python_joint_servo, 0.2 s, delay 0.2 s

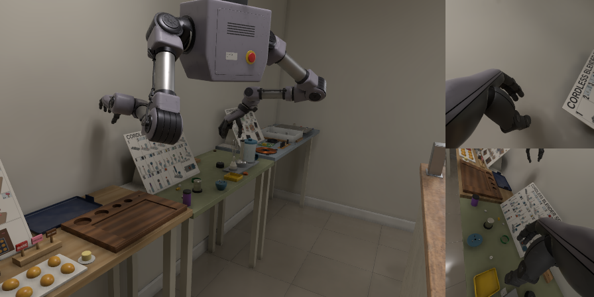R joints -35 55 134 64 -54 -38, 279 -296 1024, 0 0 -100, 43 90 0, 72, tips 15 3 125, 24 90 126, 5 90 125, -11 40 66, -27 38 59. L joints -40 17 139 0 -19 5, 370 280 1144, 67 -2 -74, -72 22 -66, 40, tips 15 -19 124, 23 -74 125, 5 -75 125, -13 -75 122, -34 -75 109. Torso joints 648. Base. Camera -985 782 1393, 75 -61 -26, -62 -78 6
right.servo_j([-0.606, 0.959, 2.336, 1.120, -0.943, -0.666])
right.gripper.move(0.072)
right.move_thumb(0.015, 0.003, 0.125)
right.move_index(0.024, 0.090, 0.126)
right.move_middle(0.005, 0.090, 0.125)
right.move_ring(-0.011, 0.040, 0.066)
right.move_little(-0.027, 0.038, 0.059)
left.servo_j([-0.700, 0.298, 2.423, 0.002, -0.336, 0.093])
left.gripper.move(0.040)
left.move_thumb(0.015, -0.019, 0.124)
left.move_index(0.023, -0.074, 0.125)
left.move_middle(0.005, -0.075, 0.125)
left.move_ring(-0.013, -0.075, 0.122)
left.move_little(-0.034, -0.075, 0.109)
torso.move(0.648)
base.move(0.000, 0.000, 0.000)

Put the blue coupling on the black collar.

right.servo_j([-0.552, 0.407, 2.450, 0.903, -1.484, -0.979])
right.move_little(-0.027, 0.037, 0.059)
left.servo_j([-0.699, 0.301, 2.422, 0.001, -0.334, 0.096])
left.move_middle(0.005, -0.074, 0.125)
left.move_ring(-0.014, -0.075, 0.122)
left.move_little(-0.034, -0.075, 0.110)
